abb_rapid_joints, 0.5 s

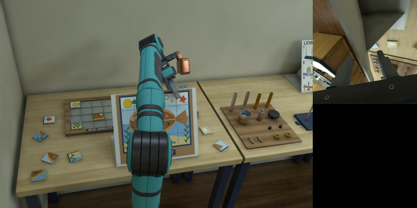R joints 3 0 91 -32 110 64, 568 -137 243, -38 -48 -79, 85 16 -50, 50. Base. Camera -489 56 1010, 79 -9 -61, -6 -100 7
MoveAbsJ [2.8,-0.4,91.3,-32.3,109.8,64.3], vmax, fine, tool0;
g_MoveTo 49.7;
Set_base [0.0,0.0,0.0];

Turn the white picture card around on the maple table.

g_MoveTo 0.4;
